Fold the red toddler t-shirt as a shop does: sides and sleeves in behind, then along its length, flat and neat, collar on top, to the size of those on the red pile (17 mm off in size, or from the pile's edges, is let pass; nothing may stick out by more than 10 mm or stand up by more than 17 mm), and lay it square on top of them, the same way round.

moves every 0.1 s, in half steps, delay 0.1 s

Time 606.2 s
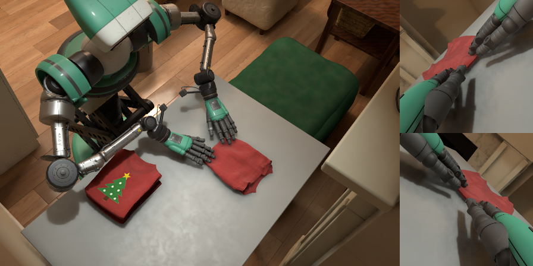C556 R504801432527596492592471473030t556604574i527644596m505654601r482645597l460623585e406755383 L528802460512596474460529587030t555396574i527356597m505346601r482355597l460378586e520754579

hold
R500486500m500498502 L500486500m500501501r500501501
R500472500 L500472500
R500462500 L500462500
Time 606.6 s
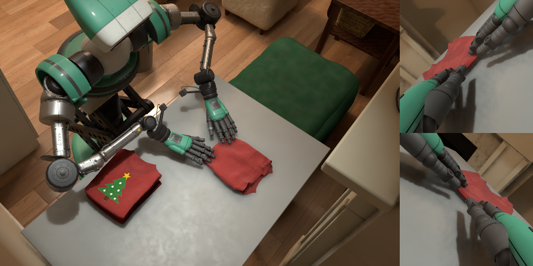C556 R504798432527596492592472473029t556604574i527643597m505653602r482645598l460623585e406754383 L528798460512596474460528587029t555396574i527356597m505347602r482355598l460378586e520754579

R500462500 L498462500
R500464500m500501500 L500462500
R502464500500500502500 L500464498
R506464495500502502500e510478497 L504462496502500502500
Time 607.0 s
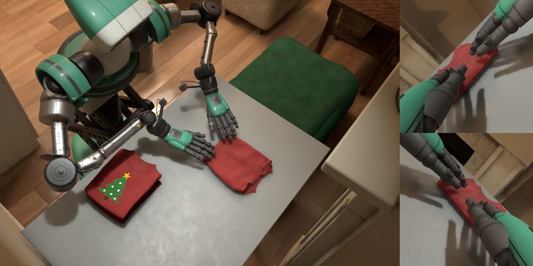C556 R504792432527596492592472473030t556604574i527643597m505654602r482645598l460623585e406751382 L528792460512596474460528587029t555396574i527356597m505347602r482355598l460378586e521751579

R509464493500502504500e512476497 L507462491502498502500
R515462486500504504500e514476497 L515460486504498502500
R522460482 L520462482504498502500
R528460477502502504500 L530460477502496502500
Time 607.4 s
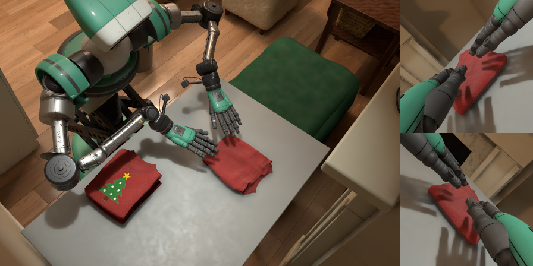C556 R506784429524597492592474471030t556604574i527643597m505654602r482645598l460623585e409747381 L531784457511597477459525588029t555396574i527356597m505347602r482355598l460378586e523751575

R533460470502502504500 L535460472502496502500
R539464466502504504500 L539462468504498502500
R543466465500504504500 L540466463504498502500
R543470465500504504500 L540470463504496502500
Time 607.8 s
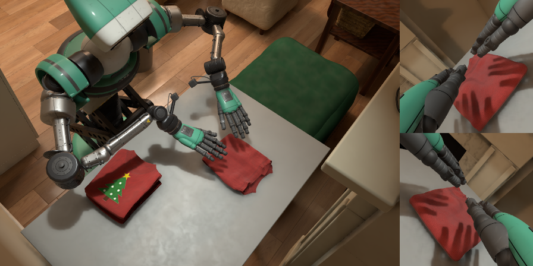C556 R514777423521598493592478469030t556604574i527643597m505654602r482645598l460623585e413743382 L539777451510597480457522587029t555396574i527356597m505347602r482355598l460378586e527751566

R543476465e523482504 L541476465502496504500
R541482465504504502500 L539480466503496506500
R539486468508506501500 L537486466501494508500
R539490470510508503500 L537490468501490508500
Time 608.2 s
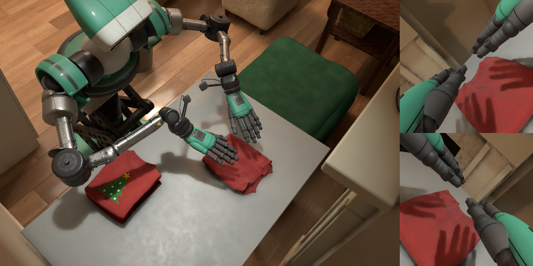C556 R522773416518598495592481465030t556604574i527643597m505654602r482645598l460623585e418741383 L547773444506598483453518586029t555396574i527356597m505347602r482355598l460378586e530752556

R539492470512510501500 L537492468499490510500e510496461
R539492470512510501500 L535492466499490510500e510494459
R537492470510508501500 L533494466499490510500
R535492472510508501500 L531494467499492510500
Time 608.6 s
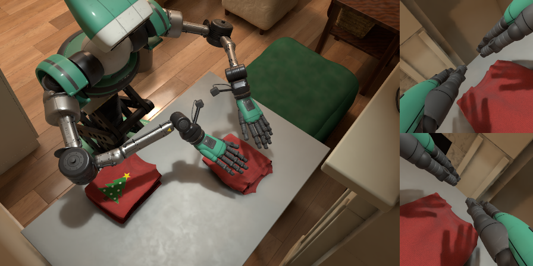C556 R530771410517599502590486458030t556604574i527643597m505654602r482645598l460623585e423741384 L554771437500599483446515583029t555396574i527356597m505347602r482355598l460378586e532751547

R533496472510508501500 L531496469499492510500
R533496472508508501500 L529496469499492510500
R533496474508506501500e523492510 L527498469501492508500
R531496474508506501500e521492510 L527496471501494508500
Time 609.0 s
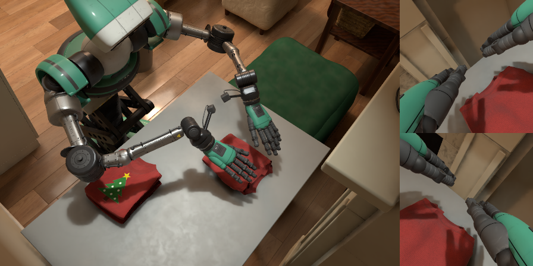C556 R537771404516598508588490453030t556604574i527643597m505654602r482645598l460623585e427740386 L560771430494598483441510580029t555396574i527356597m505347602r482355598l460378586e533751538

R530498477508506501500e521494512 L527498471501494508500
R530498477508506499500 L525498473499492508500
R528498479506506499500 L521498474499494506500
R517500486504504500500 L514500484498496504500
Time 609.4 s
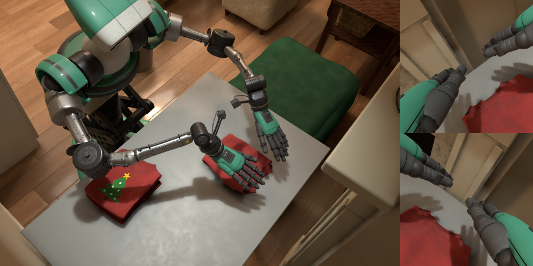C556 R543771400515598513586494449030t556604574i527643597m505654602r482645598l460623585e432739389 L565770425489598483437507577029t555396574i527356597m505347602r482355598l460378586e532749531

L505500493
R500498500
hold
hold
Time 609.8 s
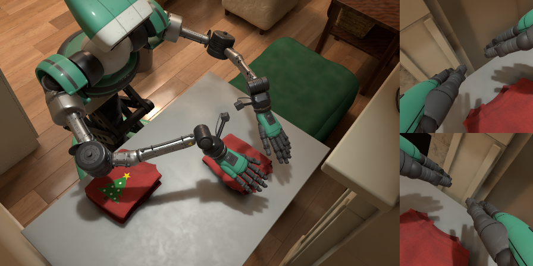C556 R544770399516598514585494448030t556604574i527643597m505654602r482645598l460623585e433739389 L566770424489598482436506577029t555396574i527356597m505347602r482355598l460378586e532749530

hold
Lt503502501i499502502
Lt519519511i498510510m500506506r500502502
Lt521548530i496522520m499519515r502510510l502502503
Lt500575543i495531522m499533519r503519515l505508509
